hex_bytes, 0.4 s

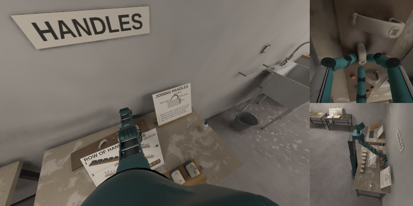R -231 828 447, -11 96 -26, 8 -26 -96, 27, tips 0 -22 153, 19 11 152, -19 11 152. Base. Head -24 48. Camera 866, 0 74 67, 100 0 0

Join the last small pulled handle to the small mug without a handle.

807801819800800800DAC8008458027CB7E07FE8357E07FE800800800800800
